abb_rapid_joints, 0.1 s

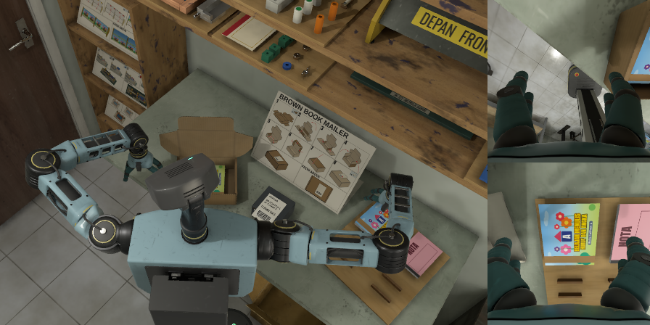R joints 49 108 -70 92 -85 61 -56, 333 -640 117, 13 -14 -98, -73 -68 0, 112, tips 19 -84 120, 19 85 120, -19 84 120, -19 -83 120. L joints 108 55 -119 111 -85 73 -35, 444 228 119, 0 0 -100, 3 -100 0, 112, tips 19 66 131, 19 -67 132, -19 -66 131, -19 66 131. Torso joints 776. Base. Camera -492 -96 1541, 58 -2 -82, 2 -100 4
T_ROB_R: MoveAbsJ [48.9,108.0,-69.7,92.3,-84.8,61.1,-56.0], vmax, fine, tool0;
T_ROB_R: g_MoveTo 111.7;
T_ROB_R: Set_thumb [18.6,-83.8,119.9];
T_ROB_R: Set_index [18.6,84.6,119.8];
T_ROB_R: Set_middle [-18.6,84.0,119.8];
T_ROB_R: Set_ring [-18.6,-83.4,120.1];
T_ROB_L: MoveAbsJ [107.9,54.8,-119.1,111.0,-85.2,72.9,-35.5], vmax, fine, tool0;
T_ROB_L: g_MoveTo 111.7;
T_ROB_L: Set_thumb [18.5,65.9,131.4];
T_ROB_L: Set_index [18.6,-66.6,131.5];
T_ROB_L: Set_middle [-18.6,-66.1,131.4];
T_ROB_L: Set_ring [-18.6,66.3,131.3];
Set_torso [776.3];
Set_base [0.0,0.0,0.0];

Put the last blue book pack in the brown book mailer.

T_ROB_R: MoveAbsJ [47.4,102.2,-70.8,85.1,-80.9,64.9,-60.2], vmax, fine, tool0;
T_ROB_R: Set_thumb [18.6,-85.0,119.7];
T_ROB_R: Set_middle [-18.6,85.3,118.7];
T_ROB_R: Set_ring [-18.6,-84.7,119.7];
T_ROB_L: MoveAbsJ [107.8,54.7,-119.0,110.9,-85.2,72.9,-35.5], vmax, fine, tool0;
T_ROB_L: Set_index [18.6,-66.6,131.6];
T_ROB_L: Set_middle [-18.6,-66.1,131.5];
T_ROB_L: Set_ring [-18.6,66.3,131.6];
Set_base [0.1,-0.3,0.0];
